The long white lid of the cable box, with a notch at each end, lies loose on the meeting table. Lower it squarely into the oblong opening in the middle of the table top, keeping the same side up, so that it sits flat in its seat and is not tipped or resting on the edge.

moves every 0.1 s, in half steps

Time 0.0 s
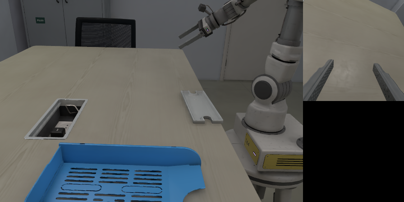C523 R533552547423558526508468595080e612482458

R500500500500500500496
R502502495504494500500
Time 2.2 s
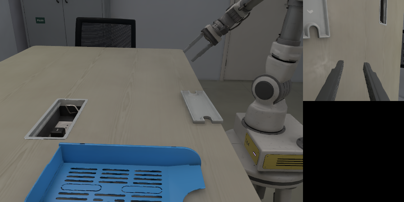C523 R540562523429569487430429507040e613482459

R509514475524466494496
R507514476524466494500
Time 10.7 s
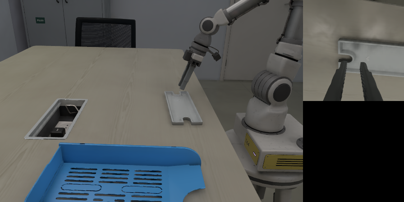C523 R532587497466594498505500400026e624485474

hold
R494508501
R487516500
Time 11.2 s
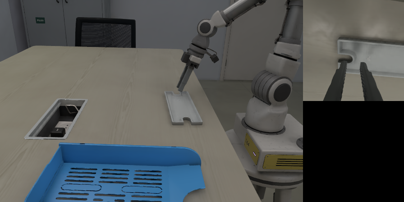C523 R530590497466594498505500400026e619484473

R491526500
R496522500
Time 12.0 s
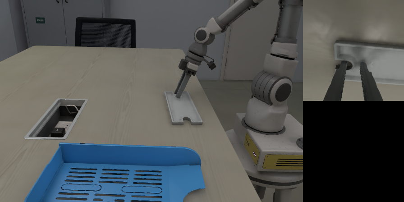C523 R528596497466594498505500400026e612483473

hold
R500500500500500500474
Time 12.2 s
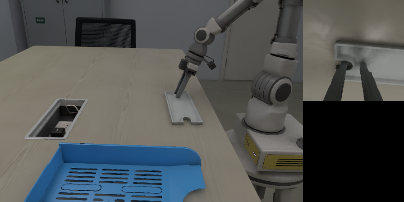C523 R528596497466594498505500400026e612483473

hold
hold
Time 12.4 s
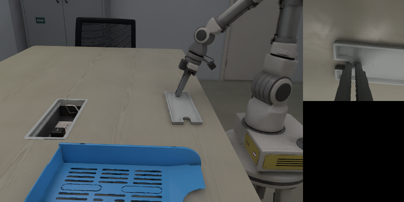C523 R528596497466594498505500400006e612483473

hold
hold
R500492500
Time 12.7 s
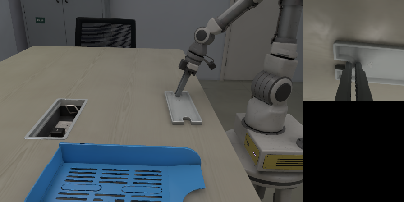C523 R528596497466594498505500400006e612483473

R500484500
R496472500
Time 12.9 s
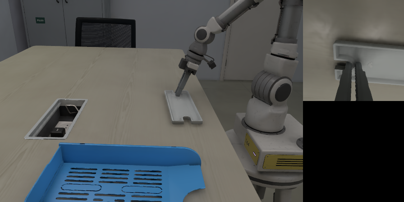C523 R528595497466594499505500400006e613483473

R493466499
R495474498
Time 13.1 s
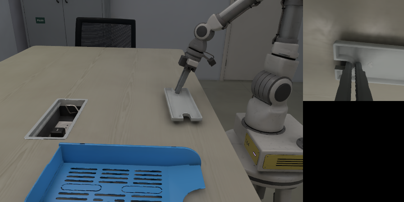C523 R528592497466594499505500400006e615483473

R497488499
hold
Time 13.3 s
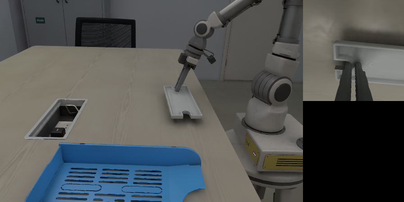C523 R527590497466594499505500400006e616483473

hold
R471492493
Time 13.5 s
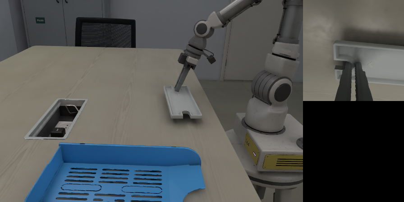C523 R527590497466594499505500400006e616483473

R440486485498502501500
R408482477
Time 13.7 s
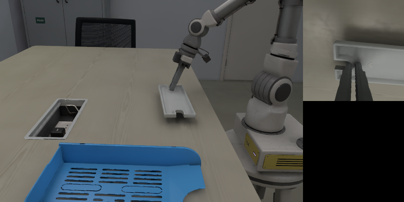C523 R520589495466594499504500400006e611483472

R394484476497502504500
R384486475
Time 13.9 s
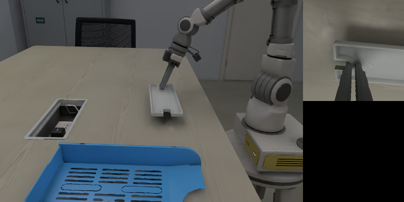C523 R509587492465594498504499400006e602482468

R383490473498500505500
R382492471
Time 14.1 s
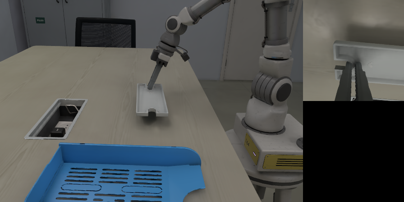C523 R498586489464593498504499400006e591483463

R385494474498502505500
R381494474
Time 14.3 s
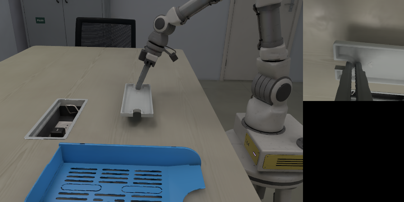C523 R486586487463593498503499400006e581485459

R384496475497502504500e407536462
R383500473
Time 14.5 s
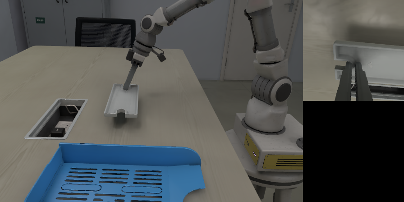C523 R475585484462593497503498400006e572489455

R384500475498502505500
R383502473
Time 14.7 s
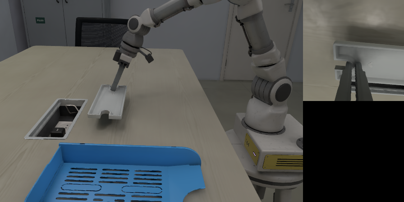C523 R463586482461592497502498400006e562493452

R383504473498502505500
R383508473
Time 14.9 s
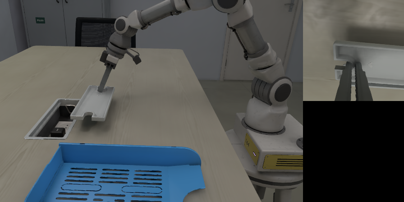C523 R451586479460592497502498400006e554499451

R385510474498500505500
R392514477
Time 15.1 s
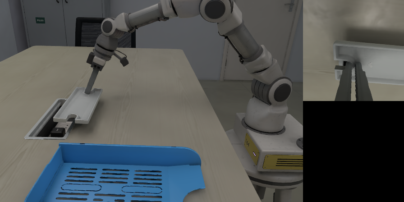C523 R440587476459591497502497400006e546505450

R399520478498502505500
R421522484e442564498
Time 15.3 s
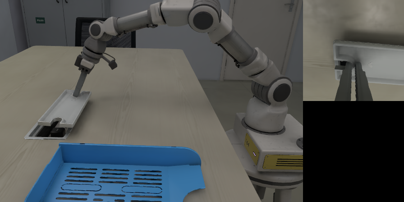C523 R431590474459591497501497400006e538513450

R446520488
R471512493
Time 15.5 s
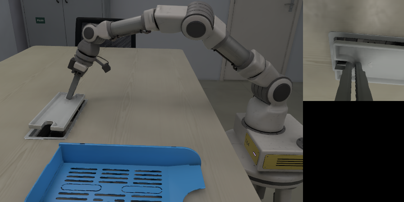C523 R426592473458591497501497400006e534518450

hold
hold
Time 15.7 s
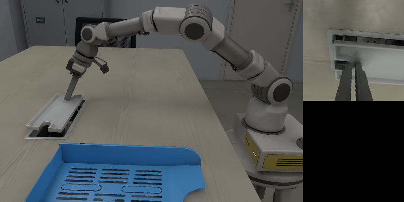C523 R425592472458591497501497400006e533519450

hold
R501508502498500501500
R502516504
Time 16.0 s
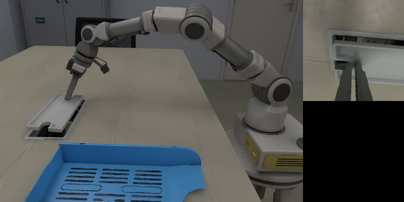C523 R425592472457590497501497400006e533519450

R502518504498502501500
R501514502
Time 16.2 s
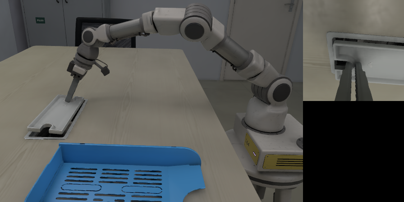C523 R426594473457590497500496400006e533519450

R500510504
R499506507502500499500
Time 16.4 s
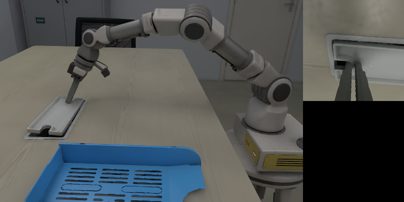C523 R426596473457590497500496400006e533520450

R499502507504500500500
R501500502506500499500
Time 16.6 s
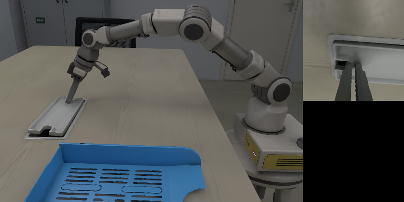C523 R426596474457590498500498400006e532520450

R505500502
R508502502501500497500
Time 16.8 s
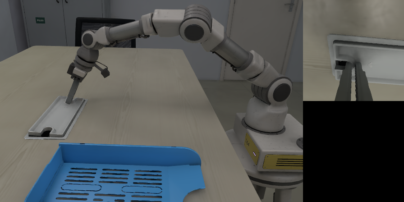C523 R426596474458591500500500400006e533520449

R507502501499498494500
R504506503500500488500
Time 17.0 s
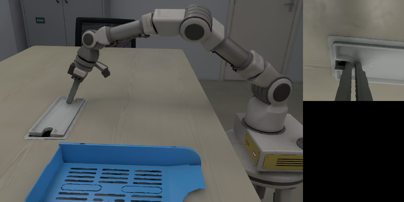C523 R426596474459591499500499400006e532520449

R503508501500500488500
R503510501500500488500
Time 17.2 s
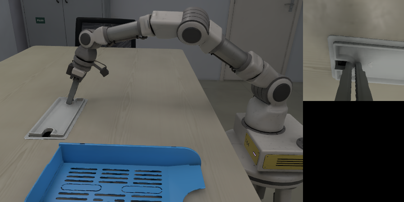C523 R426597474462593500500500400006e531522450

R502510499
R500512500
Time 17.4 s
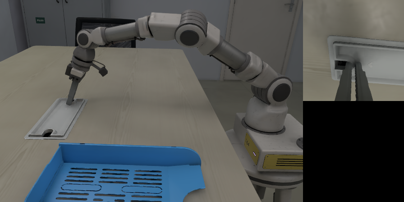C523 R426598474465594500500500400006e530524450

R499510498
R499508498
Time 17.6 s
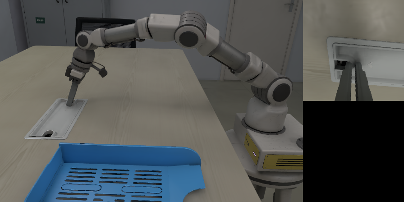C523 R426599474465594500500500400006e529525450

R499504498
R500502500
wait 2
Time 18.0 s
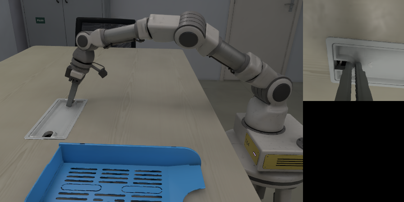C523 R426599474465594500500500400006e529525450

R500502500500500500513
hold
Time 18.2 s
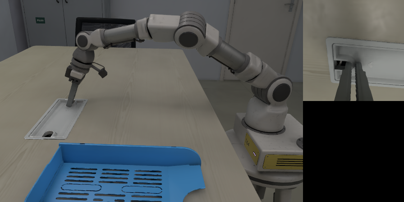C523 R426599474466594500500500400014e529525450

hold
hold
R499496498
